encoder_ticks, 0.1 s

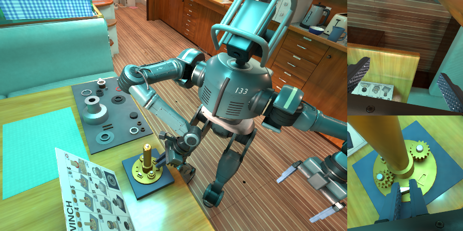R joints 102 10 -118 115 -106 93 154, 397 -92 80, 39 -43 -82, -75 -66 0, 15. L joints 90 100 -64 131 107 -89 4, 317 358 253, 29 -18 -94, 50 86 -1, 110. Torso joints 281. Base. Camera 751 174 772, -62 -39 -68, -60 80 9
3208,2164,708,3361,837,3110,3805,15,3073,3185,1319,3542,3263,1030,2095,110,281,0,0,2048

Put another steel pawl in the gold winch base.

3206,2164,706,3359,833,3108,3804,0,3073,3185,1319,3542,3263,1030,2095,110,281,0,0,2048
